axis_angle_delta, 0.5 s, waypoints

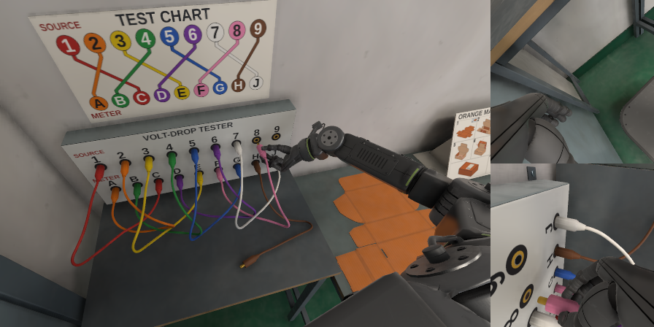R 555 -309 1079, 69 72 3, -6 10 -99, 13, tips 11 26 104, 20 51 105, 5 53 106, -9 36 47, -18 35 42. L 123 222 793, -34 7 -94, -94 4 34, 81, tips 13 10 103, 18 -89 104, 3 -90 105, -11 -90 102, -24 -88 86. Base. Head -26 47. Camera 123 -36 1574, 61 -30 -73, -43 -90 0

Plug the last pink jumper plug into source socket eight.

right position: 2.0 -0.4 0.0; rotation: 0.23 0.97 -0.05 1.2; gripper: 0.0; thumb: 0.3 1.8 -0.6; index: -0.1 -1.0 -0.4; middle: 0.0 -0.9 -0.4; ring: 0.0 -0.1 0.1; little: 0.1 -0.1 0.1
left rotation: -0.23 0.97 0.01 0.1; thumb: 0.0 0.0 0.0
base: 0.0 0.0 0.0
